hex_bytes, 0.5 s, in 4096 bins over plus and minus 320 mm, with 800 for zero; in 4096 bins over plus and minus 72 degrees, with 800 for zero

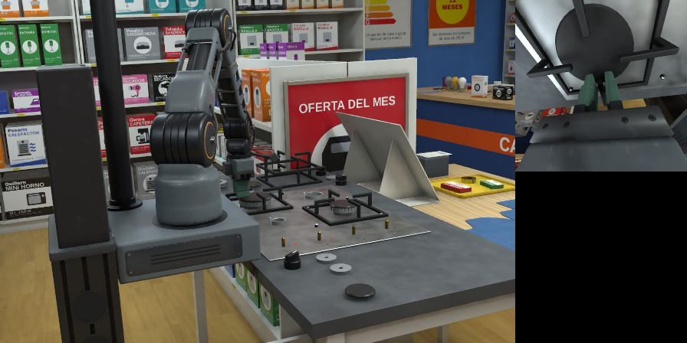R -66 418 1583, 0 100 0, 34 0 -94, 16. Base. Camera 470, -1 22 98, 100 5 0

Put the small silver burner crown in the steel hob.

91099268480380381957C800800800
